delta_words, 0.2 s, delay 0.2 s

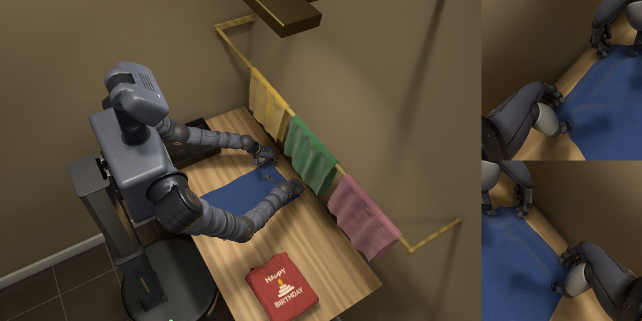R 290 1431 867, 2 100 7, 64 -6 77, 39, tips 15 19 125, 21 74 126, 4 74 125, -12 74 121, -27 76 109. L 193 1430 1023, 6 100 -1, -97 6 -25, 39, tips 15 -20 125, 21 -74 125, 4 -74 125, -12 -74 121, -28 -76 109. Base. Camera 2248, 3 81 59, 100 -4 0

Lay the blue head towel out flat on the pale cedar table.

R left 1 down 1 near 1 close 1t500500499i500500500m500501500r500500500l500500500 L down 2 tipaway 0 open 1t500500500i500500500m501499499r500500500l500500500 B500500500
